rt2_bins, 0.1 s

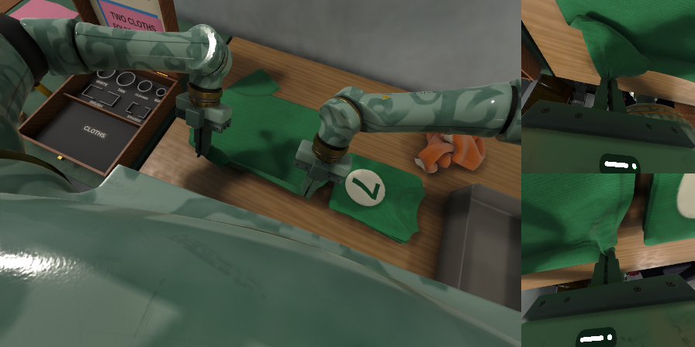R 301 -36 56, -47 3 -88, -6 -100 0, 4. L 303 238 96, -53 3 -85, -5 -100 -1, 5. Base. Head 20 69. Camera 124 19 554, 34 13 -93, 34 -94 0

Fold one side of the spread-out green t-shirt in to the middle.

0 125 129 126 128 116 128 254 119 128 124 127 122 128 240 128 128 128 128 128
